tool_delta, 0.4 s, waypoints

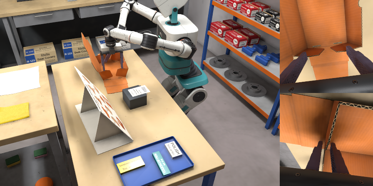R -270 959 1694, -49 86 -12, 25 0 -97, 22. L -190 897 1480, 1 100 0, 97 -1 24, 110. Base. Camera 1790, -1 60 80, 100 1 0

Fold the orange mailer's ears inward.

R517500491500505501500 L499503515501500500447 B500500500
